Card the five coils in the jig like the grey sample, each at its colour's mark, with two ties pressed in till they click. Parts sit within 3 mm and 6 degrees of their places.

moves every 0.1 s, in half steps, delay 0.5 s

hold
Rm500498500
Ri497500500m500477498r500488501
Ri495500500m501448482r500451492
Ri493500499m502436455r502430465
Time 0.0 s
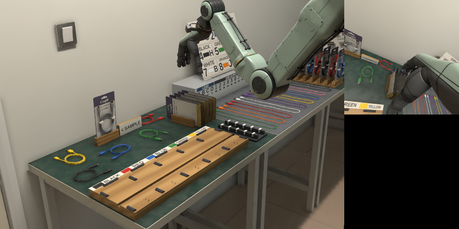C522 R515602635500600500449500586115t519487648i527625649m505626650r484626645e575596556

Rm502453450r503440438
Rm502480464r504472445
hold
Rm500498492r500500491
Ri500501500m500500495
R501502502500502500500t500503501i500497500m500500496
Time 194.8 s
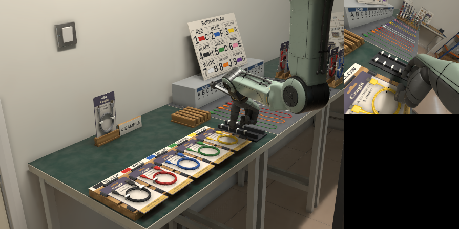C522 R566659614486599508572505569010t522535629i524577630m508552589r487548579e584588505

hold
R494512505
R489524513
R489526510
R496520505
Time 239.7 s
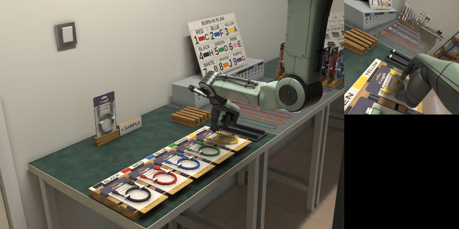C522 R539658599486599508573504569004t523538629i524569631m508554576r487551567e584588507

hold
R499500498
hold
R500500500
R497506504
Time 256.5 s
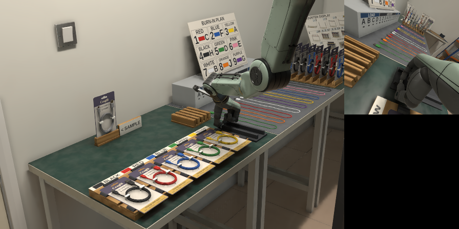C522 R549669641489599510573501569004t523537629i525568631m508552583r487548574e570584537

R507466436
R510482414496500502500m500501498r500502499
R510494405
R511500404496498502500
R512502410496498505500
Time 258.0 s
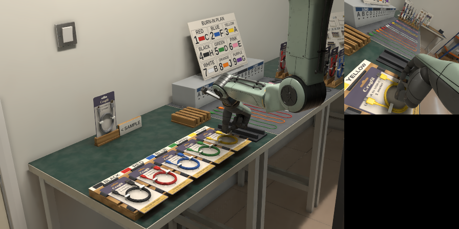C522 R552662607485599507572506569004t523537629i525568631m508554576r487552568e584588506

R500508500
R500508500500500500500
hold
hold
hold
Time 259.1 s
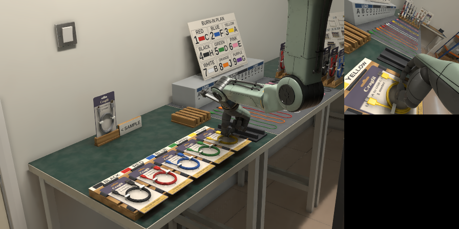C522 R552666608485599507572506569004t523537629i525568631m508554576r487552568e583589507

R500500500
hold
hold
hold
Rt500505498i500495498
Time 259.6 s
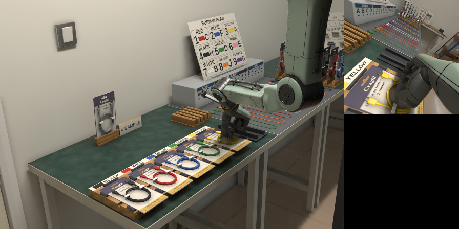C522 R552666608485599507572506569004t523537629i525568631m508554576r487552568e583589507

Rt500501500i500499500
Rt500499500i500501500
hold
Rt500498500i500502500
Rt500498500i500502500
Rt500496500i499506500m500499503r500499502
Ri499508500m500499507r500498506
Rt500499500i499506499m500500507r500497508
Rt500502500i499503499m500500507r500498508
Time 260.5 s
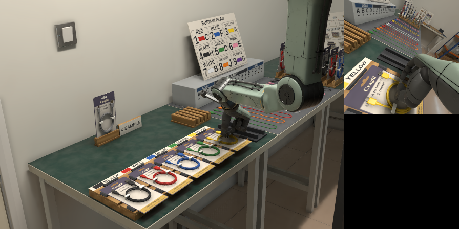C522 R552666608485599507572506569006t522536629i525569631m508554576r487552568e583589507

Rt500503500m500500507
Rr500500503
R500494500m500500504r500500502
R500482500
R500472500
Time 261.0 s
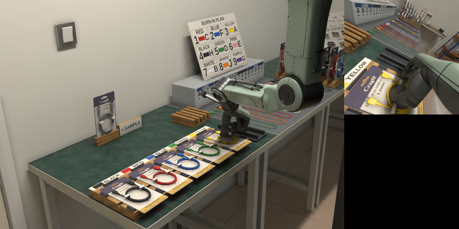C522 R552666608485599507572506569013t522533629i524577631m508553583r487548576e583589507

R500468500
R500474500
hold
R500498500
hold
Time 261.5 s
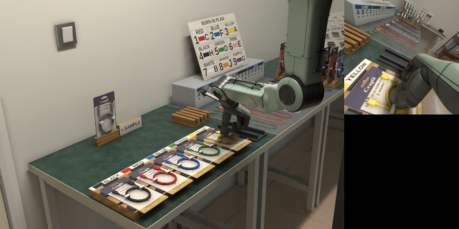C522 R552663608485599507572506569010t522535629i524577630m508553589r487548580e584588507

hold
R504476495t500497500i500503500
R509450491t500493501i499507500
R512432489t500490501i499509500
R516420487t499489502i498510501
R517416485t497489506i497510507
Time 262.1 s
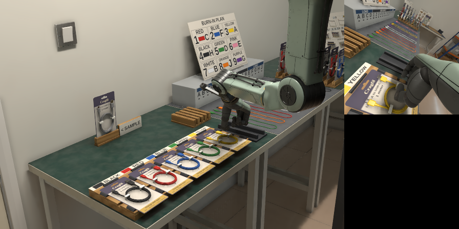C522 R552659608485599507572506569010t522535629i524577630m508553589r487548580e584588506

R515420486t496492508i498506508
R511436490i498505507
R508454494t497498503
R505476497
R502492499t500499501
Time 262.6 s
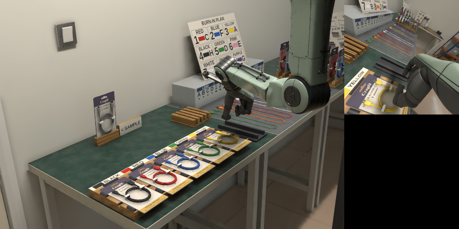C522 R555642605485599507572506569027t522524631i522588631m508553590r487548580e587588501

Rt502499500
hold
hold
Rt501500500
hold
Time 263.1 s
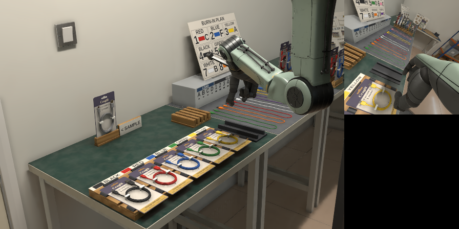C522 R558629603485599507572506569038t517517638i520595640m508553590r487548580e587588500

hold
hold
hold
hold
hold
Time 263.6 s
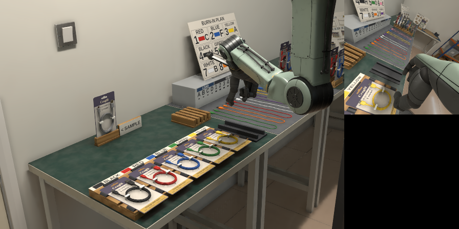C522 R558629603485599507572506569038t519517638i520595640m508553590r487548580e587588500

hold
hold
hold
hold
hold
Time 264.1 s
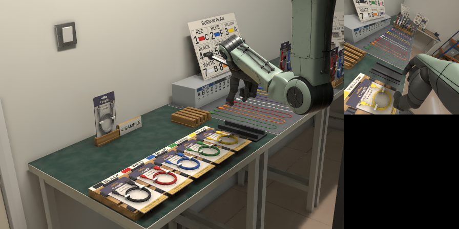C522 R558629603485599507572506569038t520517638i520595640m508553590r487548580e587588500

done
